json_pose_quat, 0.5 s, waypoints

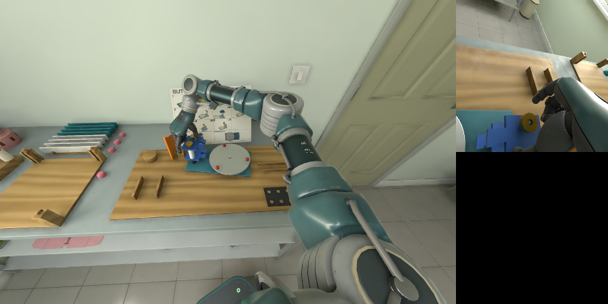R 600 -116 133, 0 -3 -100, -41 91 -3, 50, tips 16 3 123, 15 92 125, 7 44 74, -10 40 66, -21 39 60. Base. Head -29 46. Camera 124 -41 561, 61 -33 -72, -48 -88 0
{"arm": {"position": [0.600, -0.116, 0.133], "rotation": [0.002, 0.209, -0.978, 0.014], "gripper": 0.050, "thumb": [0.016, 0.003, 0.123], "index": [0.015, 0.092, 0.125], "middle": [0.007, 0.044, 0.074], "ring": [-0.010, 0.040, 0.066], "little": [-0.021, 0.039, 0.060]}, "base": [0.000, 0.000, 0.000], "head": [-0.501, 0.801]}

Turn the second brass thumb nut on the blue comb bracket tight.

{"arm": {"position": [0.601, -0.125, 0.143], "rotation": [0.001, 0.209, -0.978, 0.004], "gripper": 0.051, "thumb": [0.015, 0.002, 0.125], "index": [0.015, 0.091, 0.125], "little": [-0.021, 0.039, 0.059]}, "head": [-0.499, 0.801]}
